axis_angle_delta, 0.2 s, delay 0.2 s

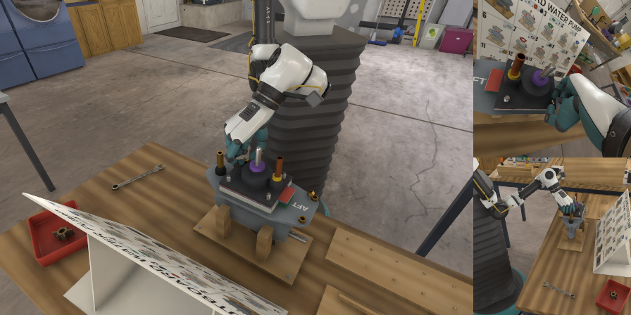R 445 -334 192, 0 0 -100, 34 -94 0, 6, tips 17 31 106, 18 61 108, 6 44 71, -10 40 64, -21 40 57. Base. Camera 892 -458 562, -77 18 -61, 21 98 1

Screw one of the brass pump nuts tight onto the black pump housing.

position: -0.1 -0.2 0.2; rotation: -0.01 -0.02 1.00 28.0; gripper: 0.7; thumb: 0.0 -0.1 0.0; index: 0.0 0.1 0.0; middle: 0.0 0.0 0.2; ring: 0.0 0.0 0.2; little: 0.0 0.0 0.2
base: 0.0 0.0 0.0
